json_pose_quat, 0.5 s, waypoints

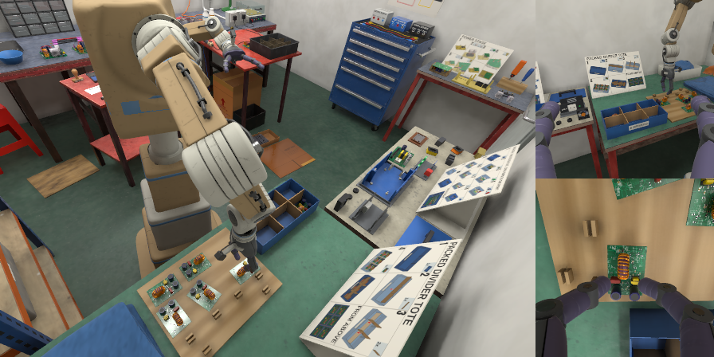R 110 -499 89, 1 -2 -100, -27 96 -2, 26, tips 0 -22 146, 0 21 146. L 348 105 386, 0 -100 -7, -100 0 -1, 126, tips 0 75 146, 0 -74 147. Base. Camera -58 -823 812, 38 59 -71, 89 -43 12
{"right": {"position": [0.110, -0.499, 0.089], "rotation": [0.003, -0.137, 0.991, -0.011], "gripper": 0.026, "thumb": [0.000, -0.022, 0.146], "index": [0.000, 0.021, 0.146]}, "left": {"position": [0.348, 0.105, 0.386], "rotation": [0.481, 0.514, -0.520, 0.483], "gripper": 0.126, "thumb": [0.000, 0.075, 0.146], "index": [0.000, -0.074, 0.147]}, "base": [0.000, 0.000, 0.000]}

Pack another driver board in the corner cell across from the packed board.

{"right": {"position": [0.112, -0.502, 0.049]}, "left": {"rotation": [0.481, 0.514, -0.520, 0.484]}}
